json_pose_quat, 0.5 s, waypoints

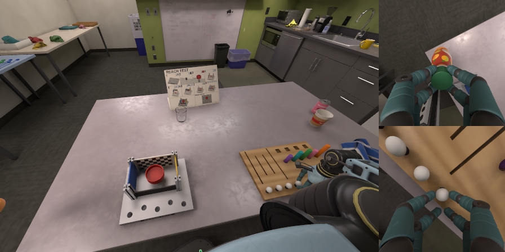R 122 -616 798, 0 0 -100, 57 -82 0, 22, tips 19 -18 131, 19 20 131, -19 12 131, -19 -9 131. L 491 470 1146, 0 0 -100, 74 -67 0, 16, tips 19 16 130, 19 -16 130, -19 -13 130, -19 12 130. Base. Camera 126 -35 1426, 64 -31 -70, -43 -90 0
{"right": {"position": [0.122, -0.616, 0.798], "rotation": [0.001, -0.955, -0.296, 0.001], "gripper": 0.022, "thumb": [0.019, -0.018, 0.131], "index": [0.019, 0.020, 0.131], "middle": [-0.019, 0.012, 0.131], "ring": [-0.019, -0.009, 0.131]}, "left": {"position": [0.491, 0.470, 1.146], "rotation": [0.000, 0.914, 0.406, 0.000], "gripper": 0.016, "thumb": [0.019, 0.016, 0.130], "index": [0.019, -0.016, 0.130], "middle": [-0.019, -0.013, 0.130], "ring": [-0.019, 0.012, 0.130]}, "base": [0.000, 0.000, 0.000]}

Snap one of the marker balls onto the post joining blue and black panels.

{"right": {"position": [0.123, -0.615, 0.815], "rotation": [-0.001, -0.954, -0.300, -0.001], "gripper": 0.005, "thumb": [0.019, -0.007, 0.127], "index": [0.019, 0.003, 0.125], "middle": [-0.019, -0.002, 0.124], "ring": [-0.019, 0.007, 0.123]}, "left": {"position": [0.490, 0.470, 1.148], "rotation": [-0.003, 0.914, 0.406, -0.002], "gripper": 0.000, "thumb": [0.017, -0.009, 0.117], "index": [0.026, 0.020, 0.105], "middle": [-0.011, 0.015, 0.113], "ring": [-0.011, -0.017, 0.113]}}
